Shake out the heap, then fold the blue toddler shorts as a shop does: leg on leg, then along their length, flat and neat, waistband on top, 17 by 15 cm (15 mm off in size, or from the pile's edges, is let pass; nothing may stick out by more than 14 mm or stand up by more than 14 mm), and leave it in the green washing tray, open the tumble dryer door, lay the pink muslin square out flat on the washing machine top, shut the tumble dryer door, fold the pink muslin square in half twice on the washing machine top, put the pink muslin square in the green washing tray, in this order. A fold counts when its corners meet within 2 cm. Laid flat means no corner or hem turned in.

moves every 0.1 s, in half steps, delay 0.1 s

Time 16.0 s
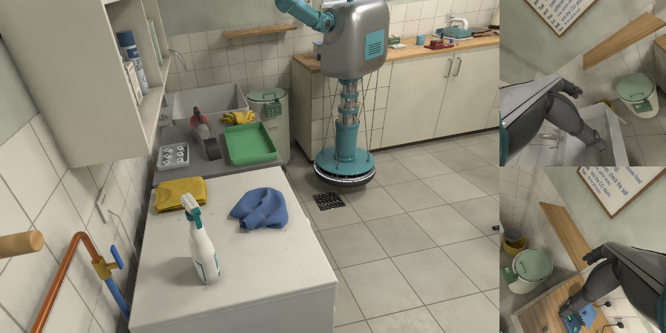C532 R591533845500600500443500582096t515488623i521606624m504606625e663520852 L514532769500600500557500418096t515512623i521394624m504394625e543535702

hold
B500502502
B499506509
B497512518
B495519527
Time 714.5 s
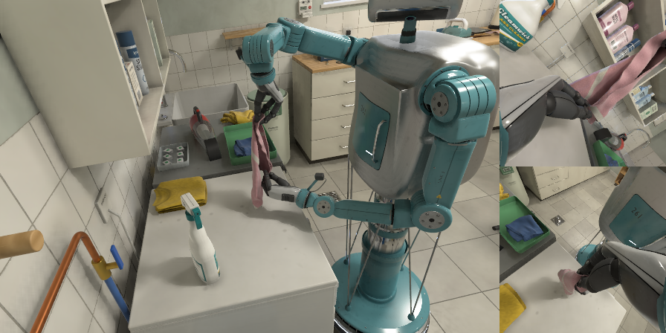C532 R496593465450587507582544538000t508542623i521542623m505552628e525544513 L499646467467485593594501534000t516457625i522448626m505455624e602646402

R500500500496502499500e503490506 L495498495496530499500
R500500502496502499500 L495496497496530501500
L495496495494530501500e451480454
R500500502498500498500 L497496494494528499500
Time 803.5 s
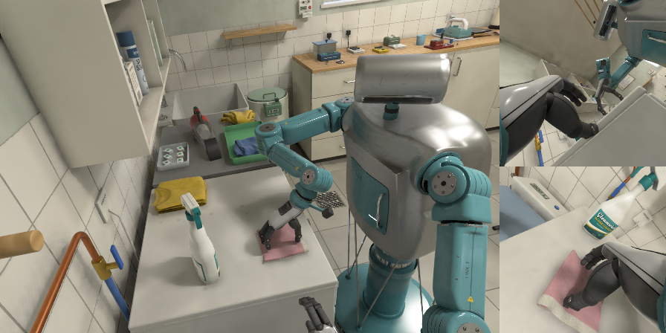C532 R505672412499600500402499482074t515502624i521591625m504591625e503622484 L516675356470523593504597477052t515487624i521420626m504419625e584665338

R500508500500502500500 L500518500512500502500e471510524
L500510500506500501500e484504512
R500502500
hold
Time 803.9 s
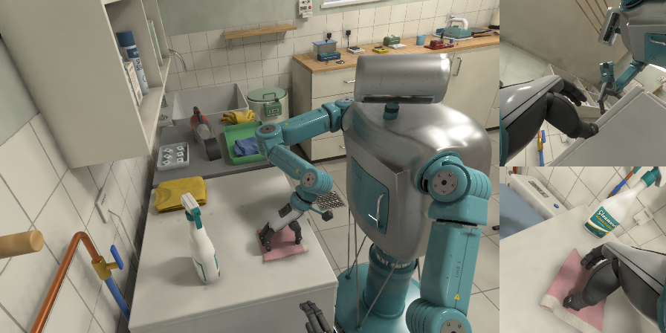C532 R505673412499600500401499483074t515502624i521591625m504591625e503623484 L516678356470517594503599483052t515487624i521420626m504419625e580667341

R500500500
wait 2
R500502500
R500504500
R500506500
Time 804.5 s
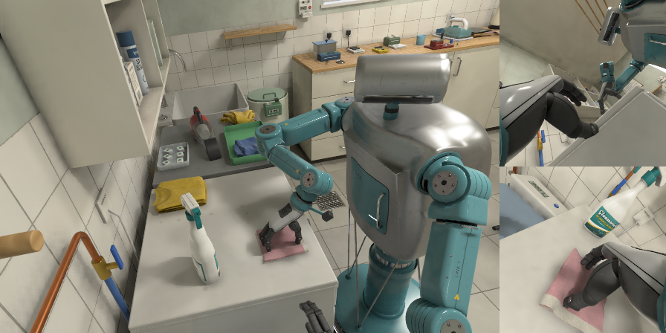C532 R505673412499600500401499483074t515502624i521591625m504591625e503623484 L516678356470517594503599483052t515487624i521420626m504419625e580667341

hold
R500504500
R500506500t500501500
hold
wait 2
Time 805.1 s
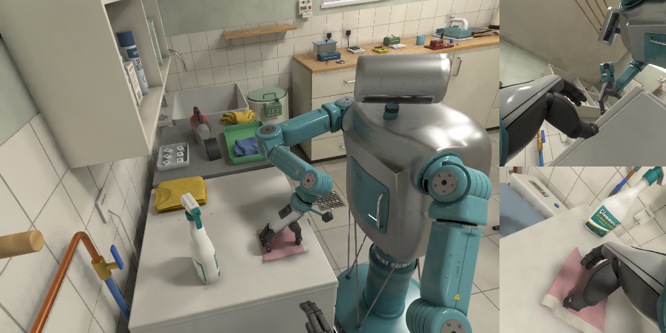C532 R505674411499600500401499483074t515502624i521591625m504591625e503623484 L516678356470517594503598483052t515487624i521420626m504419625e580667341

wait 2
Rt500502500
R501504496
R503504492
R502504488
R504504481m500500501
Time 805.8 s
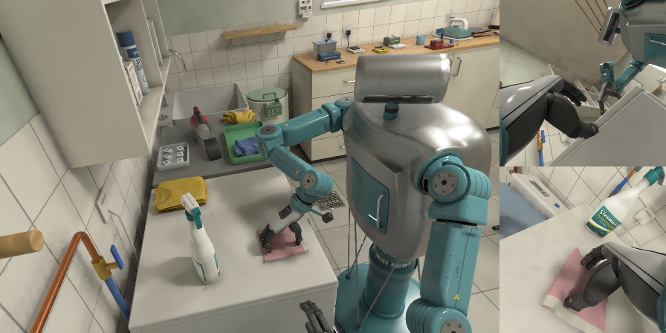C532 R506674410499600500401499483074t514502624i521591625m504591625e503624482 L516678356470517594503598483052t515487624i521420626m504419625e580667341

R505504477t502501501
R506504473
R506506469
R506506467t503501500
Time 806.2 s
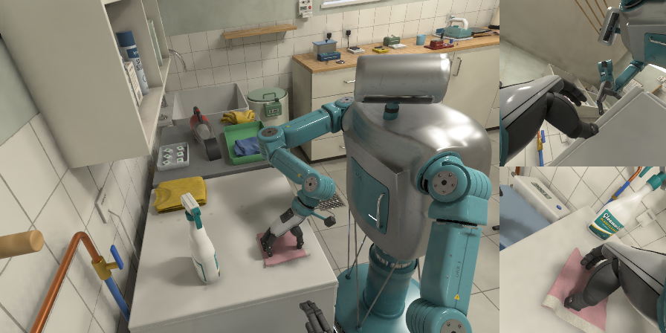C532 R506674406499600500401499483074t514502625i521591625m504591626e505624477 L516678356470517594503598483052t515487624i521420626m504419625e580667341

R508506467t503502500
R508504467
R508504467
R507506465
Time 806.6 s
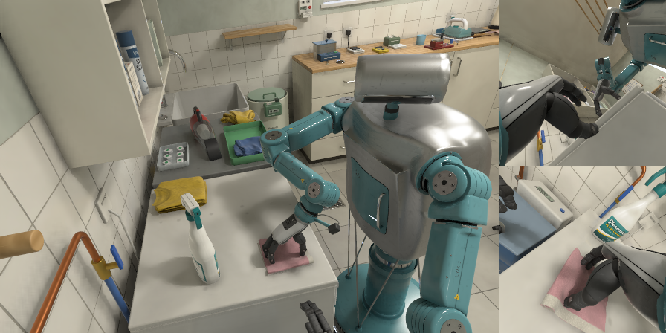C532 R508674399499600500401499483073t515503624i521591625m504591626e508624471 L516678356470517594503598483052t515487624i521420626m504419625e580667341

R507506465t502501500
R508504467m501501499
R508504467
R507504465
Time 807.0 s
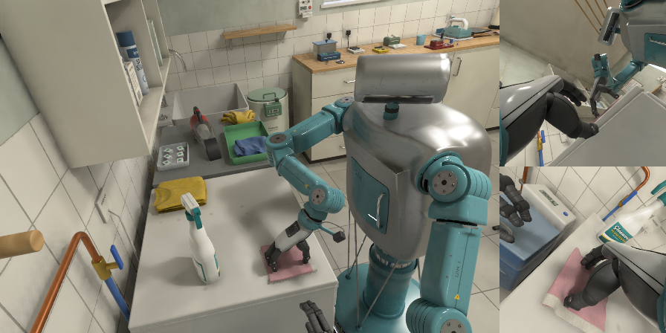C532 R509674392499600500401499483073t515503624i521591625m504591625e512624465 L516678356470517594503598483052t515487624i521420626m504419625e580667341

R507504465
R505504465
R506504467m499499501
R506504469
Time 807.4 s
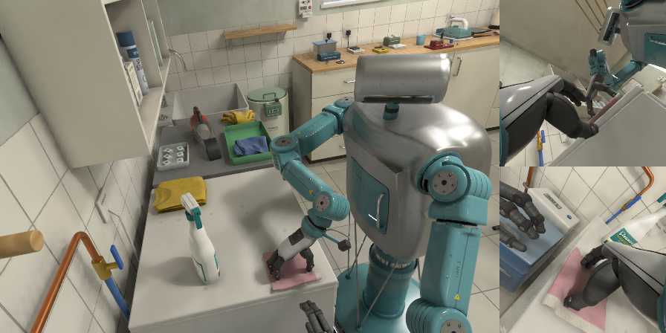C532 R510674385499600500401500483074t515503624i521591625m505592625e516624459 L516678356470517594503598483052t515487624i521420626m504419625e580667341

R506504473
R505504479t502500501
R504504483
R502504488m501500500
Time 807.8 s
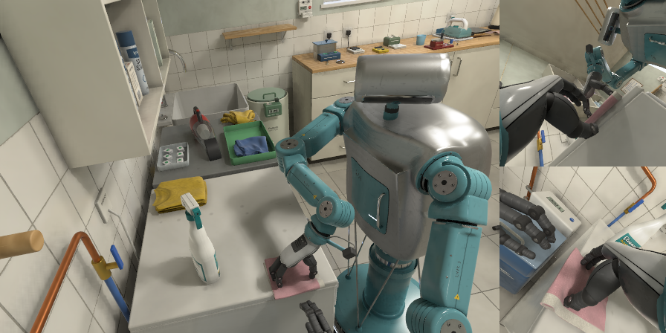C532 R511674380499600500401499483074t515502625i521591625m504591625e519624456 L516678356470517594503598483052t515487624i521420626m504419625e580667341

R503504492
R501506494t501500500i500498500
Rt500504500i500496500m500498500
R502504498t500508501i500493501m500497500
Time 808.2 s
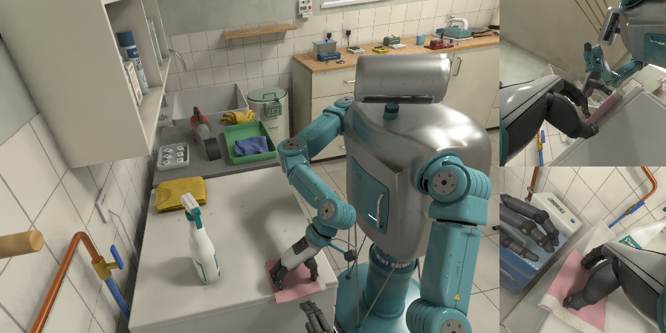C532 R511674379499600500401499483074t515501625i521590625m504591625e520624455 L516678356470517594503598483052t515487624i521420626m504419625e580667341

Rm500497500
Rt501506500i500497500
Rt501502500i500500499
hold
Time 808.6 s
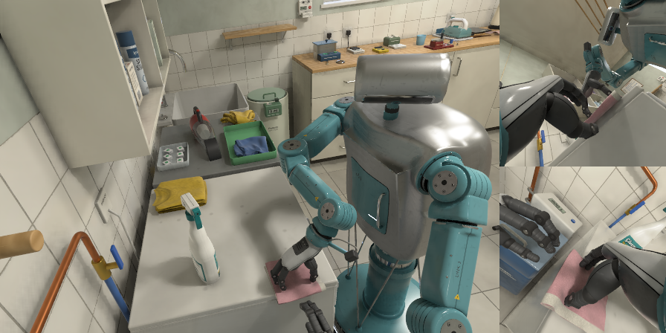C532 R512674379499600500401499483066t514505625i521584626m504588625e520624455 L516678356470517594503598483052t515487624i521420626m504419625e580667341

Rt501501500m500499500
Rt501501500
Rt501500500
Lt500498500i500501500m500501500
L498500502t500494500i500505500m500505500
L497500506502500500500
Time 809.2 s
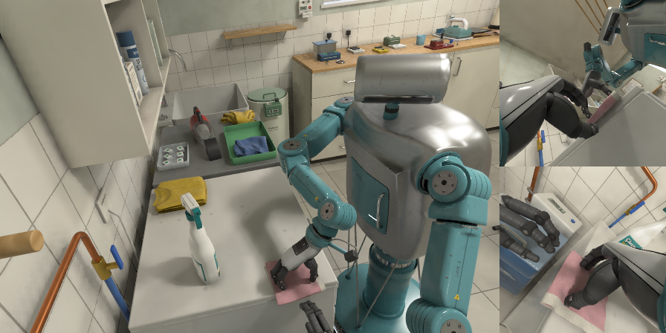C532 R511674379499600500401499483067t514504625i521585625m504588625e520624455 L516678356470517594503598483049t515485624i521421626m504421625e580667341

Ri500501501 L498500512504500499500t500495500i500506500m500505500
L496500519504500501500t500496500i500505500m500505500e506518515
Rt501500500 L497498523504500501500t500497500e506520517
R500506498 L496500527506500501500t500497500i500503500m500501500
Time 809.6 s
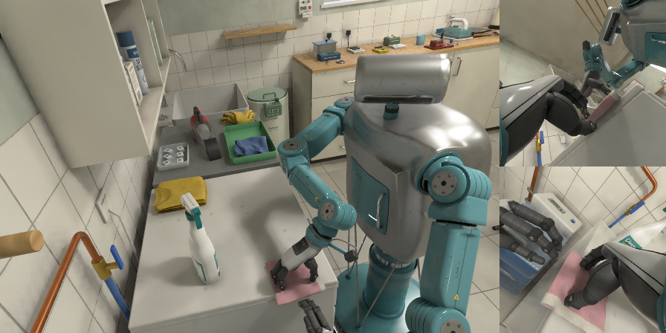C532 R511674379499600500401499483068t514504625i521586626m504588625e520624455 L515677360470514594502599486037t515480624i521428626m504427625e581670344

L496498527506500501500t500501500i500501500m500501500
R502504498 L496500529506500501500t500499500i500502500m500501500
L496500527506500501500i500499500
R502506498 L496500529i500499500e507520521
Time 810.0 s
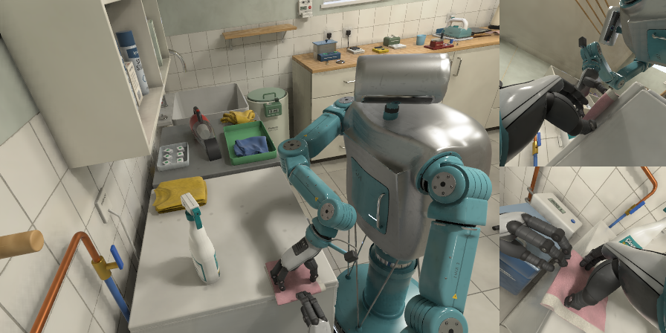C532 R511674378499600500401499483068t514503625i521586626m504588625e520624454 L514677366470510595502599490035t515479624i521430626m504428625e583673347

L495498525502500500500i500499500e507518521
R500506498 L497500523502500500500e506512515
R500506498500502500500 L498500516
L498500514
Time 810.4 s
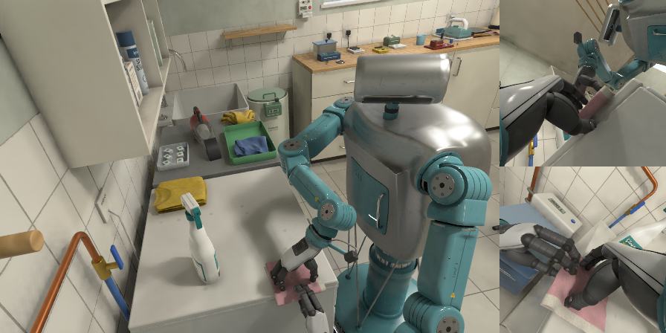C532 R511674378499600500401499484069t514503625i521586626m504587625e521624454 L513677371470509595501600491035t515478624i521429626m504428625e584675350

R500506500
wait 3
Lt500499500i500503500m500502500
Lt500496500i500506500m500505500
Li500506500
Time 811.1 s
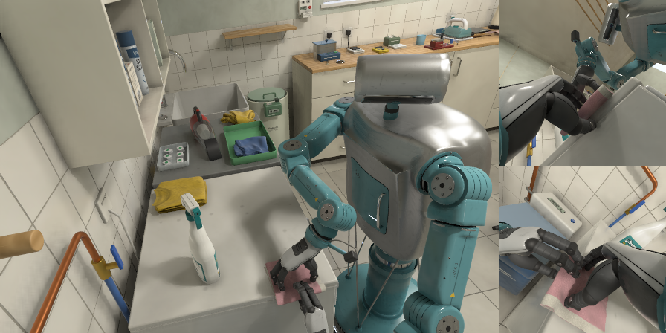C532 R511674378499600500401499484069t514503625i521586626m504587625e521624454 L513677372470509595501600491033t515478624i521430626m504429625e584676351

Lt500496500i500506500m500505500
Lt500496500i500506500m500505500
Lt500496500i500506500m500505500
Lt500496500i500507500m500505500
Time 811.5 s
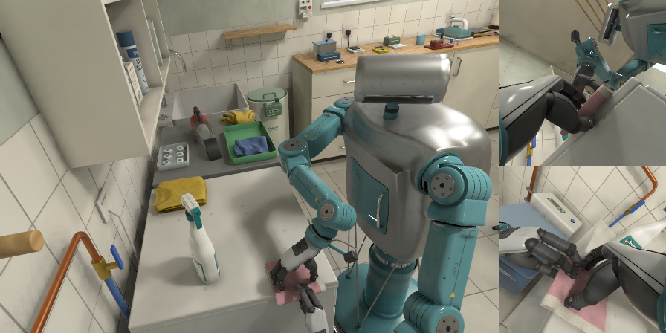C532 R511674378499600500401499484069t514503625i521586626m504587625e521624454 L513677372470509595501600491021t515473624i521438626m504436625e584676351

Lt500496500i500507500m500505500
Lt500496500i500507499m500505500
Lt500496500i500507499m500505500
Lt500496500i500506499m500505500
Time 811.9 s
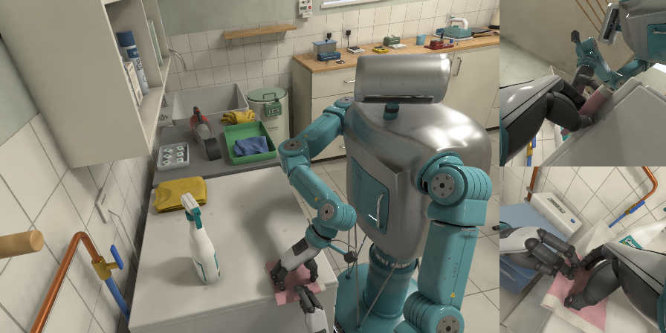C532 R511674378499600500401499484069t514503625i521586626m504587625e521624454 L513677372470509595501600491009t516468624i521446626m504442625e584676351

Lt500496500i500505500m500505500
Lt500495500i500504499m500505500
Lt500495500i499504499m500506500
Lt500494500m500506500
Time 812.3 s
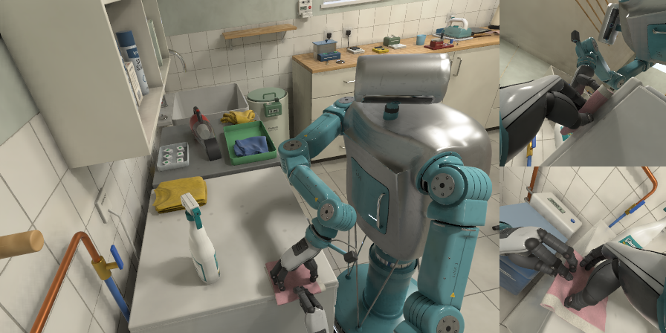C532 R511674378499600500401499484069t514503625i521586626m504587625e521624454 L513676372470509595501600491001t516465625i522449626m504448626e584676351

Lt500493500i499501500m500505500
Lt500492499
Lt501486496i499510497m501506497
Lt502474489i498519492m501511494
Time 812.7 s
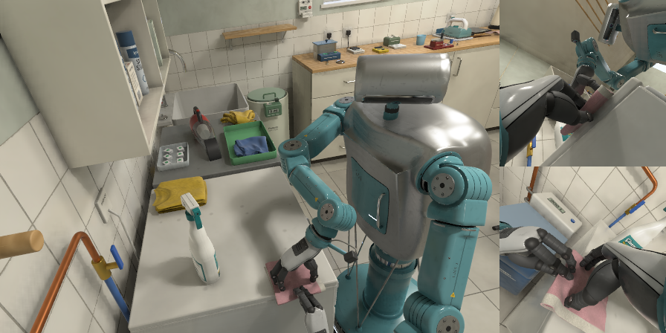C532 R511674378499600500401499484069t514503625i521586626m504587625e521624454 L513676372470509595501600491000t515463626i521448626m503450627e584676351

Lt504464482i497526487m502515491
hold
hold
Lm503513493
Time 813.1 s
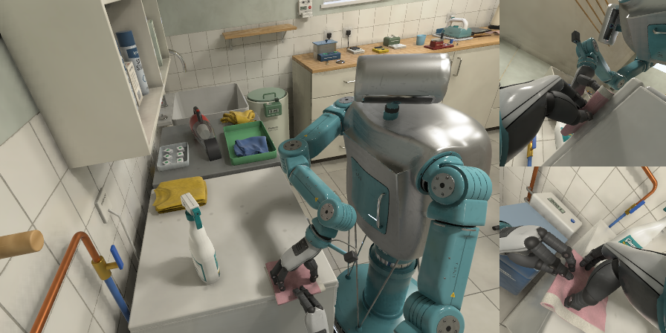C532 R511674378499600500401499484069t514503625i521586626m504587625e521624454 L513676372470508595501600492000t515462625i522449626m503452626e584676351

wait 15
R500496500e498490500
R500484502t501500500i500503500m500502500
R501468504498498502500t501498500i500506500m500505500 L500502502
R501458510500496500500t500497500i500507500m500506500 L500500502
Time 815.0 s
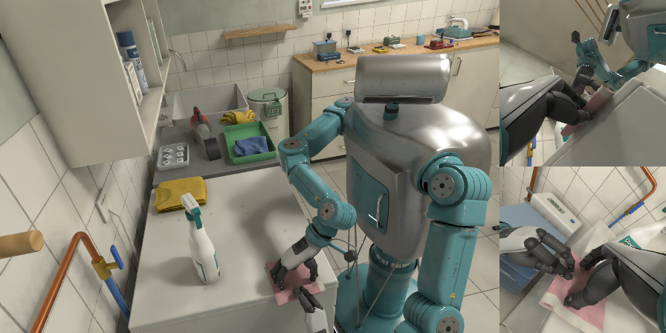C532 R511671379499600500401499484069t515503625i521587626m504588625e520622455 L513676372470508595501600492000t515462625i522449626m502452626e585676350

R499460524500490500500i500505499 L500500502
R497466539500482500500 L500498502
R493472553500480500500e453466559 L499496504
R492474562500480500500e455460567 L498492502498500498500
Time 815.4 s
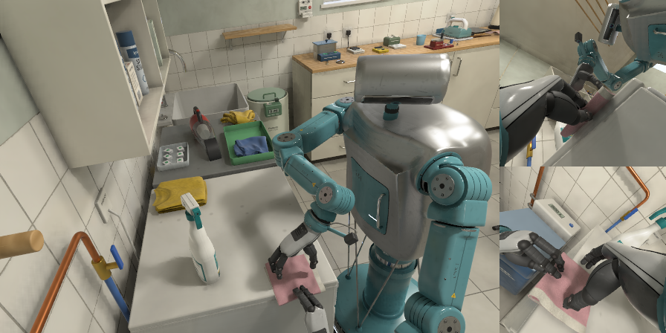C532 R511664385499600499403499475078t515500625i521593625m504593625e512617463 L513675372470509595501600491000t515461625i522449626m503453626e585676350

R493478566502482500500e459472570 L501490504
R493480568502484498500e463486572 L501490504
R493484566502482498500e467492571 L499490504
R492484564500480500500e471492572 L499488504498498498500
